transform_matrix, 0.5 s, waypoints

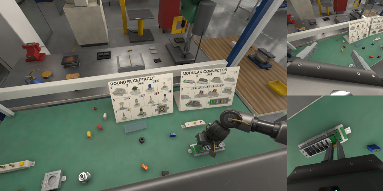R 285 -390 67, 0 0 -100, 21 98 0, 12. L 307 508 474, 77 -41 -49, -53 -84 -13, 110. Base. Head -11 52. Camera 124 -14 828, 61 -12 -79, -19 -98 0
right matrix: -0.978 0.207 -0.002 0.285 0.207 0.978 0.003 -0.390 0.003 0.003 -1.000 0.067; gripper: 0.012
left matrix: 0.361 -0.531 0.767 0.307 -0.361 -0.837 -0.410 0.508 0.860 -0.129 -0.494 0.474; gripper: 0.110
base: 0.000 0.000 0.000
head: -0.191 0.907

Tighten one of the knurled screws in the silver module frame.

right matrix: -0.752 0.659 -0.001 0.285 0.659 0.752 0.003 -0.390 0.003 0.002 -1.000 0.067; gripper: 0.027
